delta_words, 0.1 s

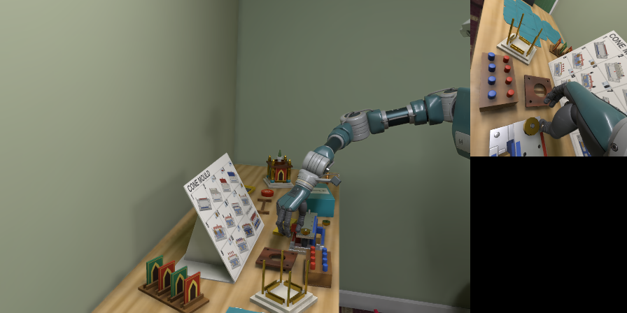R 196 537 1249, 1 100 0, -79 1 -61, 34, tips 15 23 124, 24 72 126, 6 73 125, -10 40 66, -21 39 59. Base. Camera 617, 1 24 97, 100 -3 0

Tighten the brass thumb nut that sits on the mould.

R right 24 away 14 tipaway 0 open 1t499499500i500500500r500500500l500500500 B500500500
